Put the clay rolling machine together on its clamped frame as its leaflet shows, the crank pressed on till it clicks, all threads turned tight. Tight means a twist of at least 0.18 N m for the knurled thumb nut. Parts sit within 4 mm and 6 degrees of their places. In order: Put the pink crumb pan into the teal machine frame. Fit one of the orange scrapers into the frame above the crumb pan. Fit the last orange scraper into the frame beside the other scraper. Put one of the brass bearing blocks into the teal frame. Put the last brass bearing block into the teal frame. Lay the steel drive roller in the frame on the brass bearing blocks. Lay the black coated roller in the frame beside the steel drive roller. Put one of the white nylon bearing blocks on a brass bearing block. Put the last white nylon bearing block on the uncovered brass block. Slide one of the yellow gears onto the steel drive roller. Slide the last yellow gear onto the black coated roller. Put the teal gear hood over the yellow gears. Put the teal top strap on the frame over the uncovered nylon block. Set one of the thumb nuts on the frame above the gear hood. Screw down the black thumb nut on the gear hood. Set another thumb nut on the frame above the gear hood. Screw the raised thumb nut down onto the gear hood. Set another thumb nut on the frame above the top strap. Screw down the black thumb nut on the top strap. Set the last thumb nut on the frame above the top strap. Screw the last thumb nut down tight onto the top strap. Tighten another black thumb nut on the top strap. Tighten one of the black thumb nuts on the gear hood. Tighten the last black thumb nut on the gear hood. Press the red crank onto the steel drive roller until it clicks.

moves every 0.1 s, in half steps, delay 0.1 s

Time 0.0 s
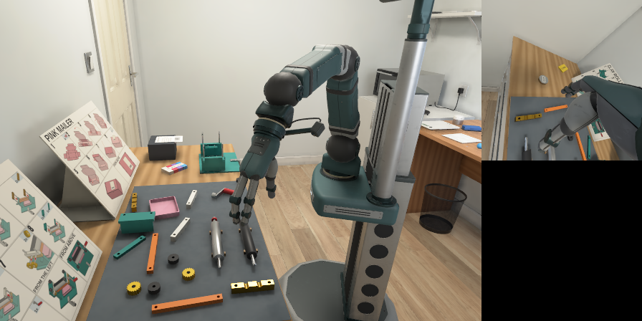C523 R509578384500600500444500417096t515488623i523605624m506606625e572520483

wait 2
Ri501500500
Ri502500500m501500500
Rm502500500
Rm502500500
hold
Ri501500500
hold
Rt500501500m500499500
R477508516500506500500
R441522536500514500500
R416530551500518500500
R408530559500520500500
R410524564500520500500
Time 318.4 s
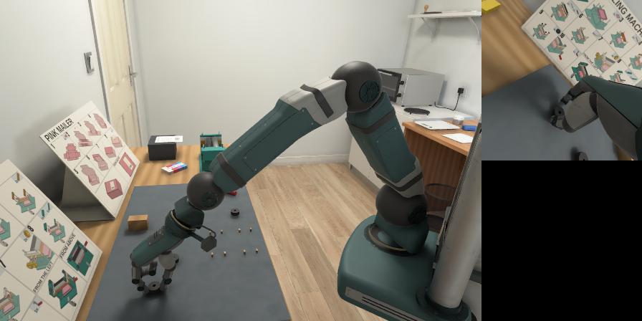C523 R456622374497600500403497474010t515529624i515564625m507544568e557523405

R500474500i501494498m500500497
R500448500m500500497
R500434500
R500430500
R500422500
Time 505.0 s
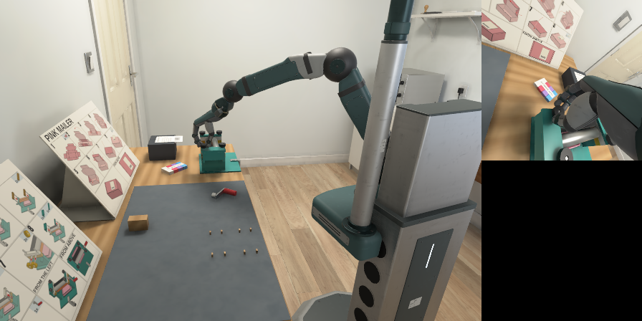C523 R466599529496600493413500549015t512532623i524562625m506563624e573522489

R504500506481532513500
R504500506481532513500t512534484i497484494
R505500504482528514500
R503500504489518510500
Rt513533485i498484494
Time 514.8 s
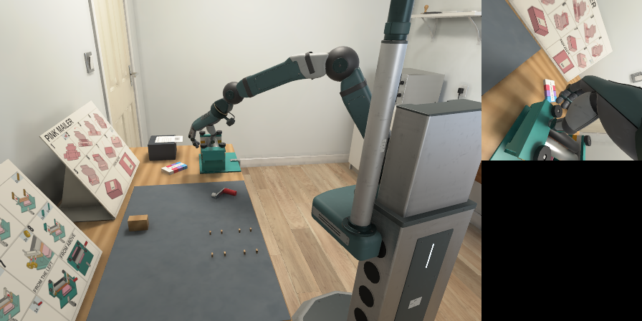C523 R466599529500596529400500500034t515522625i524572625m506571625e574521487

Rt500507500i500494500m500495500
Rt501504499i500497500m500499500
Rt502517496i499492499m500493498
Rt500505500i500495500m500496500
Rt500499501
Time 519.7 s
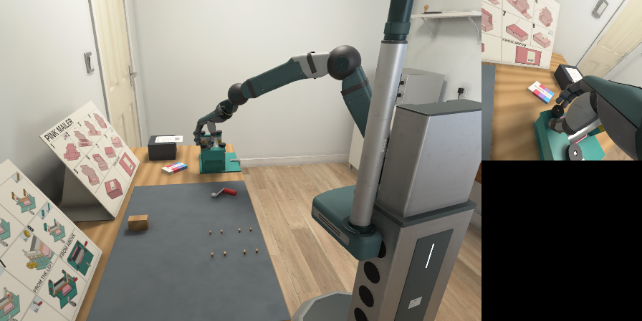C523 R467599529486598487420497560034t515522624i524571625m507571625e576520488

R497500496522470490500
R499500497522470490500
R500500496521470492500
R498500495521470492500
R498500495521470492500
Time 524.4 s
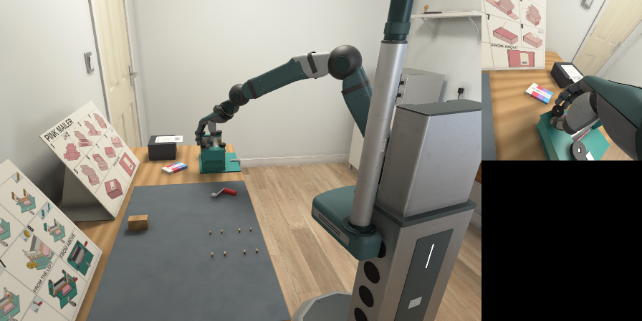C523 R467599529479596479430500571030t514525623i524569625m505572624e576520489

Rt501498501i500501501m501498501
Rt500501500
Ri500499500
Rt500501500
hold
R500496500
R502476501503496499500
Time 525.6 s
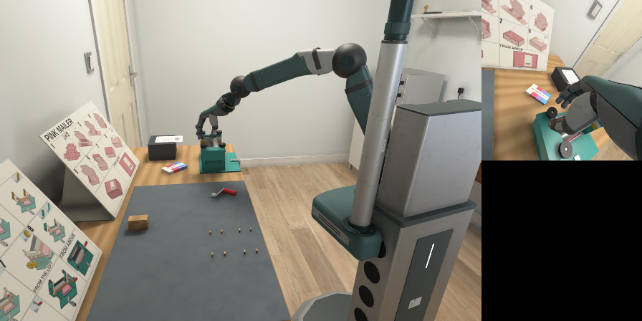C523 R470593530486598487421497561034t515522624i524571626m506571625e580518487

R522498501522474490500
R522500501520474490500
R521502499520474490500
R521500499520474490500
R522498499520474490500
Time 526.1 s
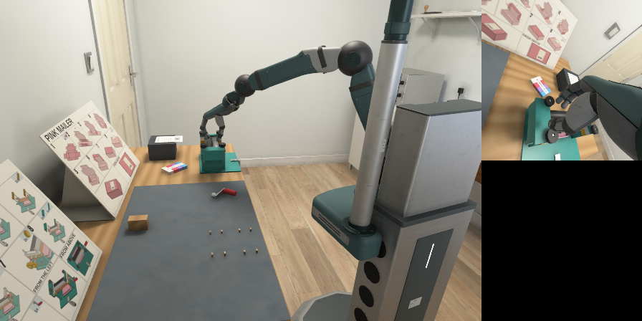C523 R475593531495600503409494541034t515522624i524571626m506571625e583517486

R522500501520474490500
R522500501522474490500
R522502499521474492500
R522504499519474491500
R520508500518476491500
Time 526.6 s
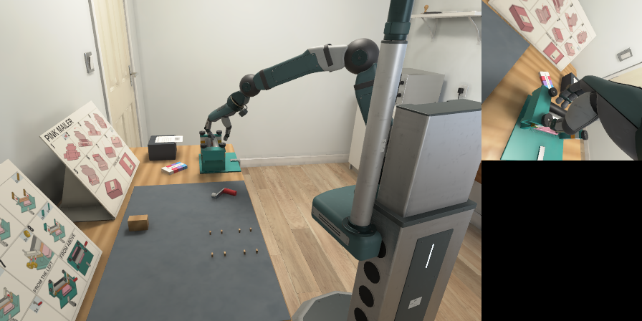C523 R481593531500598521401497517034t515522624i524571626m506571625e587515484

R511510501510486493500
R504510500
R500508500500500500500
hold
hold
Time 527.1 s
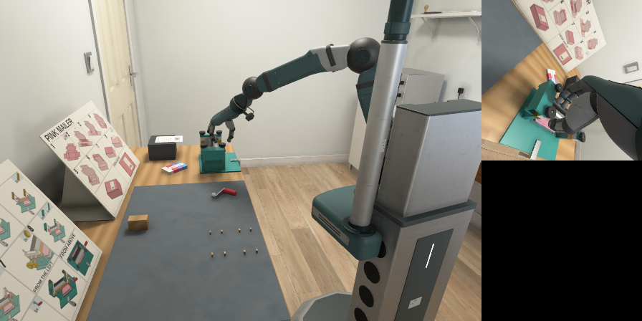C523 R484595532502596529400500505034t515522624i524571626m506571625e588515484

hold
R501516498
R502528496t500506500i500493500m500494500
R502522496t500503500i500497500m500498500
Rt501516496i499491498m500492497
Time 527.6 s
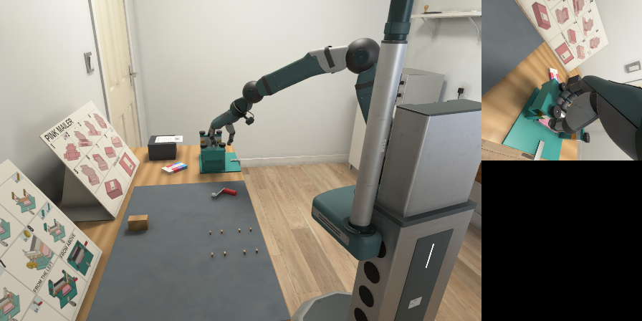C523 R484599531502596529400500505027t515526624i524568626m506568625e587515484

Rt500504500i500494500m500495500
hold
Rt500503500i500499500m500499500
R502502501t502521493i499492497m500492496
Rt504535484i498485493m499486492
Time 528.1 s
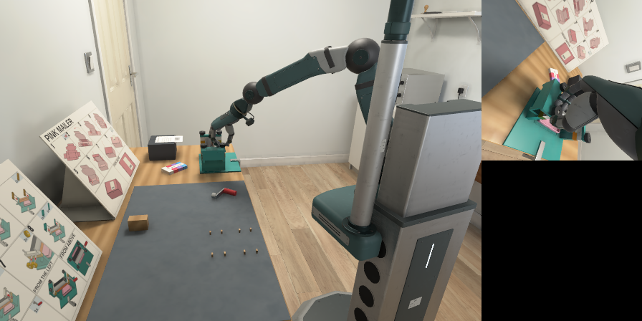C523 R484599531502596529400500505020t515529624i524564626m506565625e587515484

R499500502498502499500t504536482i497483493m499483492
R498500504490512502500t504536482i497481493m499481492
R497498505483524503500
R499498506478530505500i497481493
R499500506478532505500
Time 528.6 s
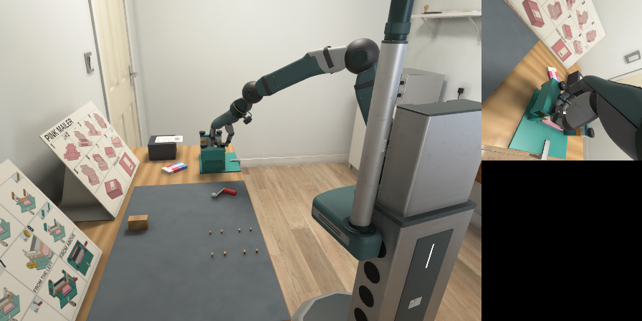C523 R484599531503598520401500517015t516533623i524562625m506564624e587515484

R501500507478532505500
R501500507479532508500t503534483i497483493m499483492
R502500505479532508500t503533484
R502500505480532510500t502532485i498484494m500484493
R504500506480532510500i498483493
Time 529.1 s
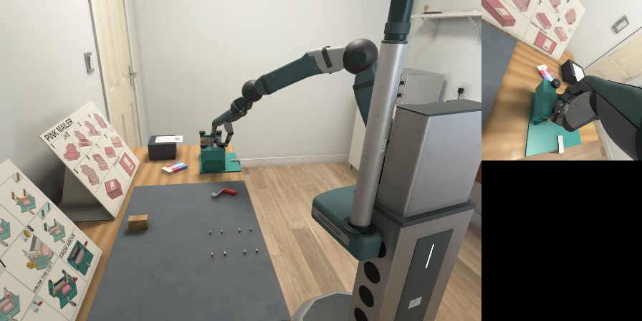C523 R484599531500600500410500544015t516533623i523562625m505563624e586516485

R504500506482532511500t502533484
R504500506481532513500
R505500504482532516500
R505502504482532516500
R506500505482530516500
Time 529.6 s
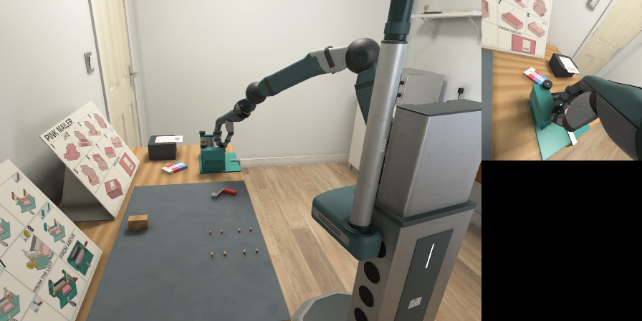C523 R484599531486598485426499568015t515533623i523562625m507564624e588515485

R505500504489518510500
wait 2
Rt502525490i498488496m499487496
Rt501509498i499496499m499495499
Rt500499500i500501500m500501500
Rt500497500i500503500m500503500
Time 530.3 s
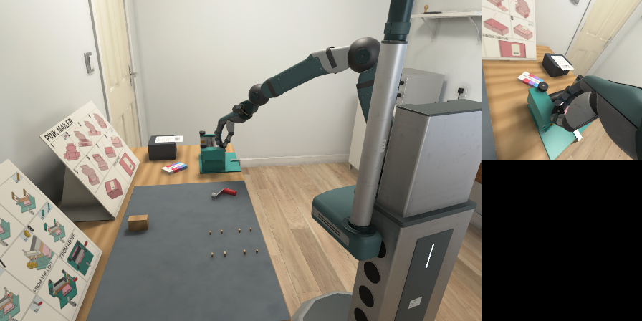C523 R484599532478596481434500575018t516531624i524563625m507564624e589514485

Rt500496499i500505500m500505500
Rt499492500i500508500m500509501
R499500497t499491500i500508500m500506501
R499500497t499495501i500504500m500502501
hold
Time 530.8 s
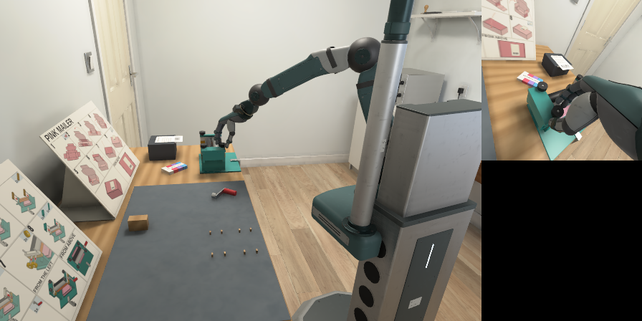C523 R484599532478596481434500575035t515522624i524572625m507573625e589515485

hold
R501500498509488495500
R499500497518476491500t500501500
R497500496520470490500
R497500496520470490500m499500500
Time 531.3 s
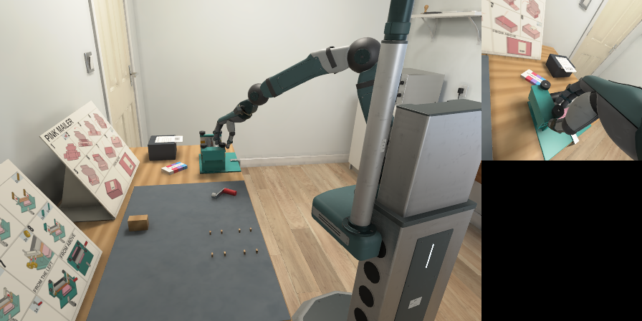C523 R484599531484598487426497567034t515522624i524572625m507571625e589515485

R499498497520470490500
R499498497520470490500
R499500497520470490500
R499500497520470490500
R497500496520470490500
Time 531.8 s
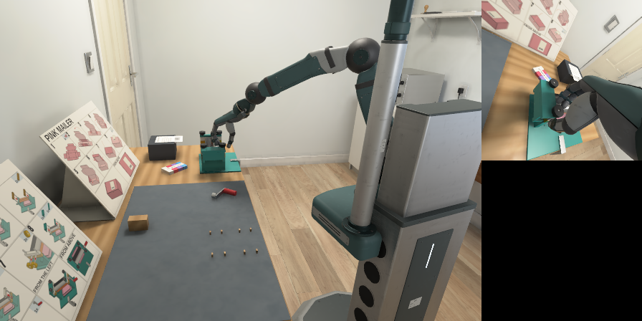C523 R484599531496600505409495541034t515522624i524572625m506571625e588515485

R498500495519472491500
R500500496519470491500
R500500496520470490500
R500500496520470490500
R500502496519472491500
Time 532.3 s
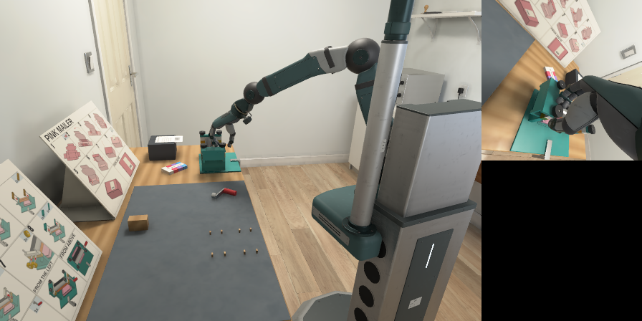C523 R484600531502597524401498513034t515522624i524572625m506571625e587515484

R501500498513482495500
hold
hold
Rt500506500i500495500m500494500
Rt500504499i500497500m500498499
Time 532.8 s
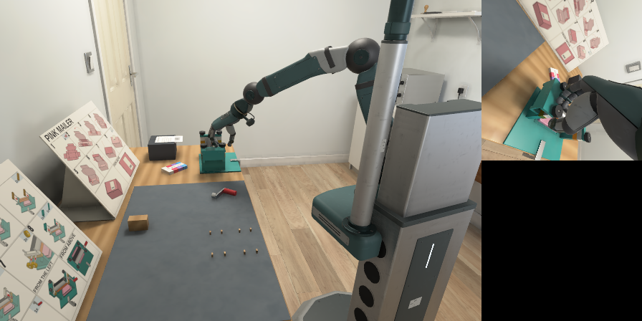C523 R484599531501596529400500505033t515523624i524571625m506571625e587515484

R500502500t501517496i499492498m500492497
Rt503530489i498485496m500486494
Rt505538482i498480493m499481492
Rt504530487i499486496m499484494
R499498502497502501500m499484494
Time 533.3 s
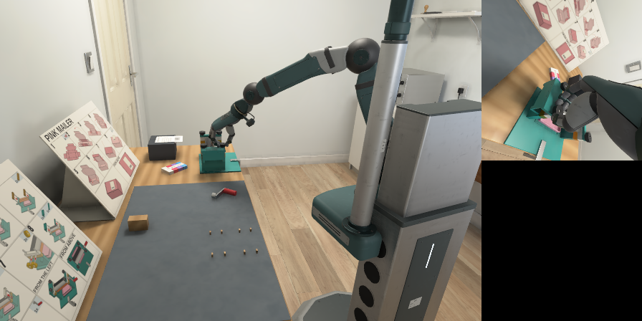C523 R484600531502596529400500505015t516534622i523563624m505565624e587515484

R499498502490512502500t504533484i498485495m500482493
R498500504481524502500m500482492
R499500506477530502500t504536482i497483494m500480491
R499500506478532505500
R501500507479532508500
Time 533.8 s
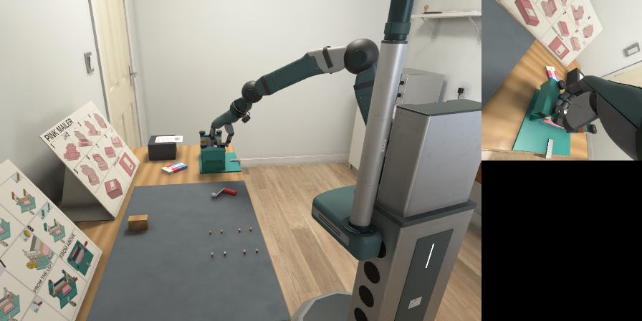C523 R484599531504599516403500523015t515533623i523562624m507565624e586515485

R502500505479532508500
R504500506479532508500
R504500506479532508500
R504500506480532510500t507537481m497479491
R506502507482532511500
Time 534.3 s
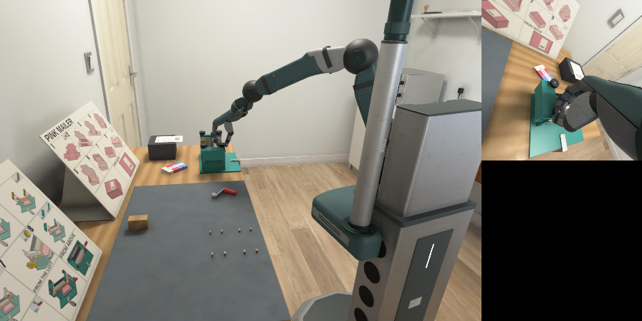C523 R484599531498600496413500549015t513533623i523562624m508565624e586515485

R506502507481532513500
R506502507482532514500
R506500505482530516500m502482492
R506500505483530517500t507535482
R505500504489518510500
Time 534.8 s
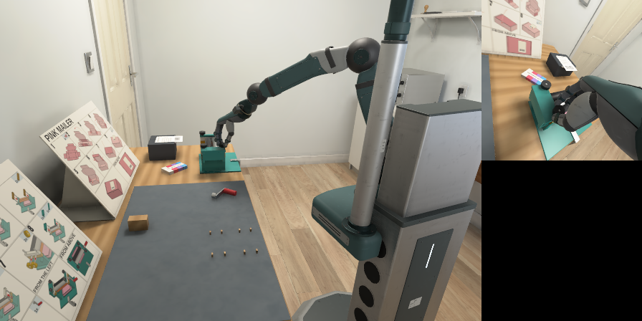C523 R484599531482597483430500572014t514534623i524563625m503563624e588515485

hold
Rt507534483m502483493
hold
Rt505526489i498488495m501487495
Rt501509497i499496498m499495498
Rt499499500i500501500m499501500
Rt499497500i499503500m499503500
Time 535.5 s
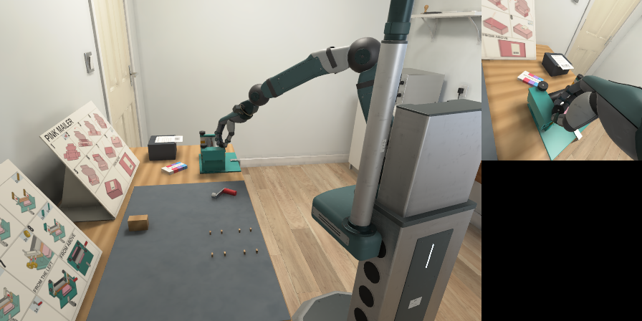C523 R485599532478596481434500575016t515533623i525564625m505564624e589514485

Rt499496500i499505500m499505500
Rt500491500i499508500m500509501
Rt501491501i499507500m501507501
Rt501494501i500503500m502502501
hold
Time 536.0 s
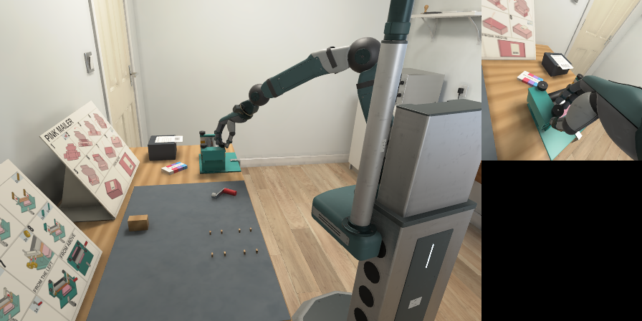C523 R485599532478596481434500575032t514525624i523572625m504572625e589514485

Ri501498500m501499500
Ri500499500m501500500
hold
hold
R499500497508488497500
R499500497517476492500
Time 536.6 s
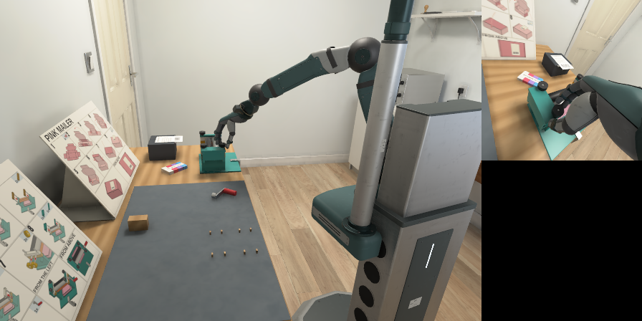C523 R485599532479596481434500575034t515522624i524572625m506571625e589514485

R496500498520470490500
R496500498521470488500
R497500496520470490500
R499498497520470490500
R499498497520470490500
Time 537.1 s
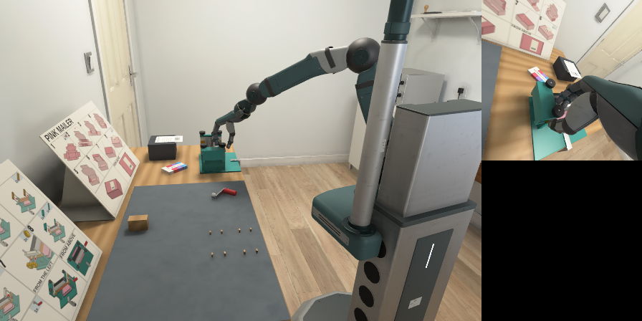C523 R485600531493600498414495551034t515522624i524572625m506571625e588515485

R497500496520470490500
R498500495520470490500
R498500495519470491500
R500500496521470492500
R500500496520470490500
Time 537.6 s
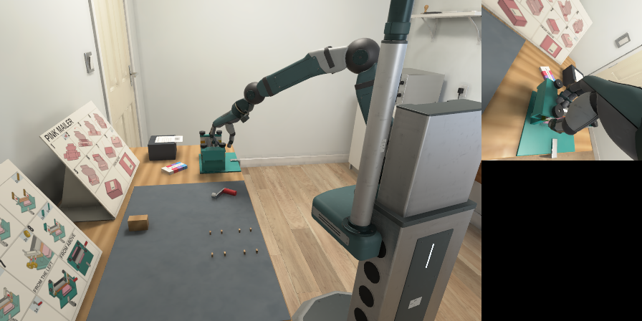C523 R484600531500599516403496525034t515522624i524572625m506571625e587515484

R500500496520470490500
R499500497519472491500
R499500497511484494500
R499500497504494497500
R500502500
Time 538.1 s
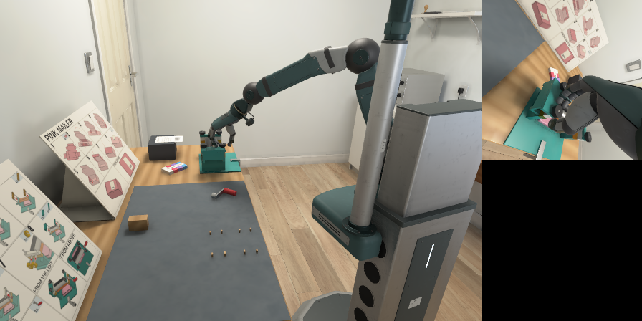C523 R484599531502596529400500506034t515522624i523571625m506571625e587515484

Rt501506500i501495500m500495500
Rt501504500i501496500m500497500
Rt501511498i500495499m500495499
Rt502524492i498488497m499489496
Rt504536484i497482494m499482492
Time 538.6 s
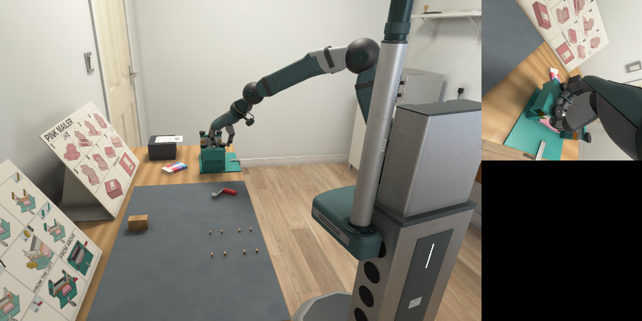C523 R484599531502596529400500506023t516529624i524567625m506567625e587515484

R500500500m499484493
R500498500499502502500t503528488i499488496m500485494
R499498502490512502500t503525490i499490497m500487495
R498498504481524502500t504528488i499488497m500485494
R497498505476530504500t505532484i498486495m499483492
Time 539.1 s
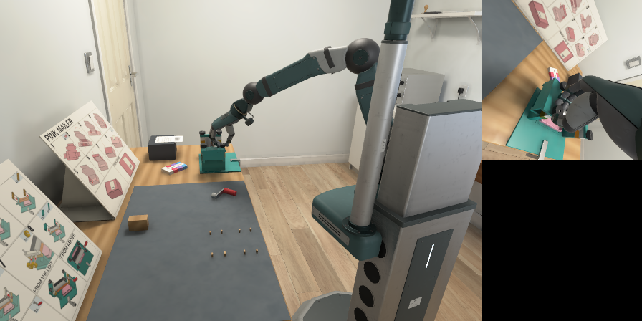C523 R484600531503597524401500511016t515533623i524563624m506565624e587515484

R499498506478532505500t506534483i498485495m499482492
R499498506477532507500t507537482i497483494m499480491
R501498507479532508500m500480492
R501498507479532508500
R503500508480534510500
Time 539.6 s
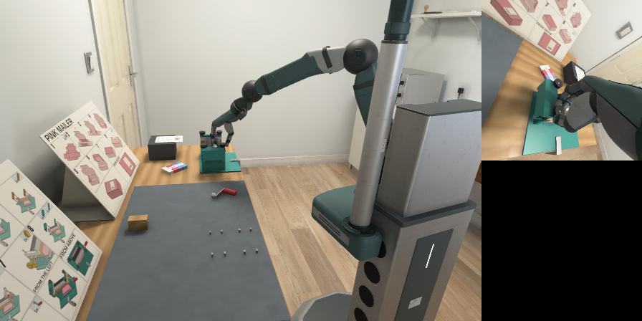C523 R484599531501600502409500541015t510533623i525561624m507565624e586516485

R503500508480534510500t512536482i496485494
R503500508482532511500t513535483i496486494
R505500509481532513500t514533484i496487495m498480492
R506502507482532516500
R506502505482532516500t514532485m498482492
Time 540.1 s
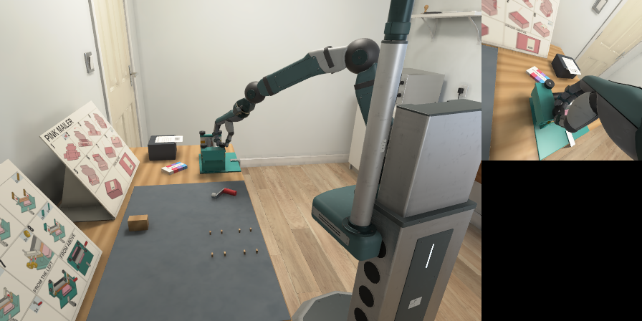C523 R484599531487598486425499566015t510533623i523562625m507565624e588515485

R506502505482530514500t514532485
R505502504489518508500t515531486m499482493
R503502504496508505500
hold
hold
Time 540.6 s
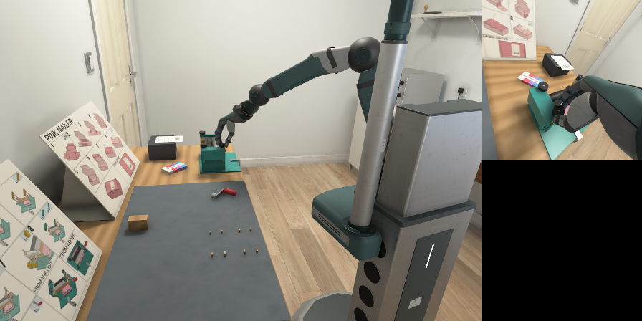C523 R484599531478596481434500575016t510533623i523563625m507565625e589514485

Rt512524491i498488496m498487495
Rt504508498i499496499m499495499
Rt500499500i500501500m500501500
Rt500497500i500503500m501503500
Rt500496500i500505500m501505500
Rt503490501i500508500m500508500
Rt505491501i500508500m499505500
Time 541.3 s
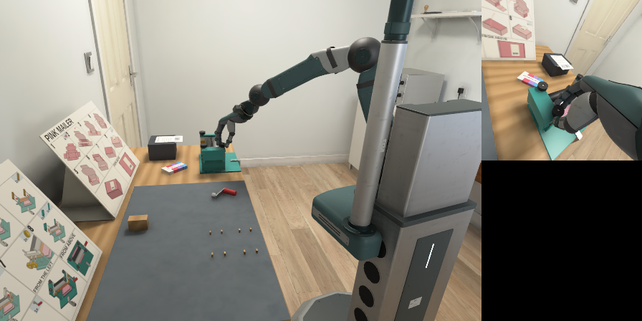C523 R485600532478596481435500576022t510530623i524566625m508568625e589514485

Rt504494501i500503500m499501500
Rt503498500
Rt501500500
hold
hold
R499498497509488495500
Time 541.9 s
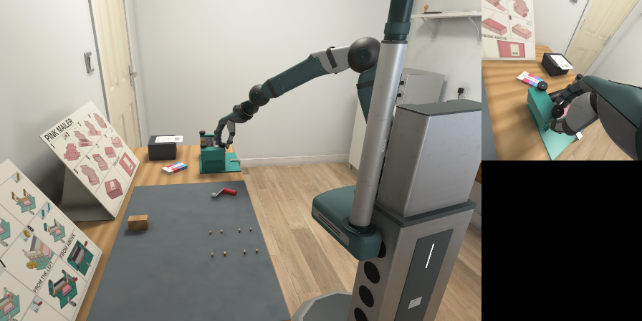C523 R485600532477596481435500576034t514522624i524572625m507571625e589514485

R497498496518474491500
R497500496521470488500
R499500497521470488500
R499498497520470490500
R497498496520470490500
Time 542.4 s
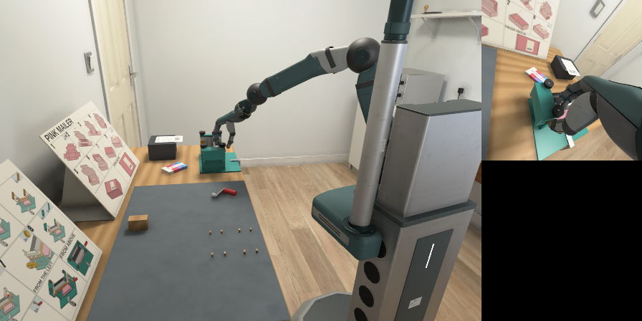C523 R485600532489599493419496558034t514522624i524571625m507571625e588515485

R497500496520470490500
R497500496520470490500
R498500495520470490500
R500500496520470490500
R500500496520470490500
